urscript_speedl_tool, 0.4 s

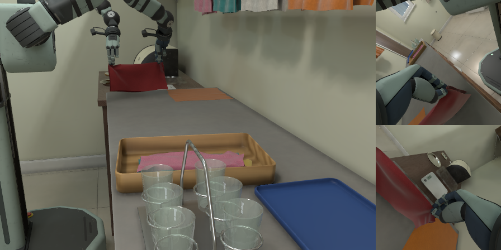R -122 190 1551, 0 100 -1, -21 1 98, 0, tips 17 41 102, 19 52 104, 5 39 104, -8 36 47. L -321 188 1503, 0 100 -1, -20 1 98, 0, tips 12 -30 104, 18 -39 104, 5 -34 103, -8 -36 47. Base. Camera 342, 0 29 96, 100 0 0

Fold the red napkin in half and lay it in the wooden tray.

speedl(in_tool([0.001, -0.005, -0.002, 0.00, 0.00, 0.00]), a=5) # right
rq_move(255) # right
set_thumb([0.000, 0.000, 0.000]) # right
set_index([0.000, 0.000, 0.000]) # right
set_middle([0.000, 0.000, 0.000]) # right
set_ring([0.000, 0.000, 0.000]) # right
speedl(in_tool([0.000, -0.004, 0.000, 0.00, 0.00, 0.00]), a=5) # left
rq_move(255) # left
set_thumb([0.000, 0.000, 0.000]) # left
set_index([0.000, 0.000, 0.000]) # left
set_middle([0.000, 0.000, 0.000]) # left
set_ring([0.000, 0.000, 0.000]) # left
set_base([-0.012, -0.138, 0.000])
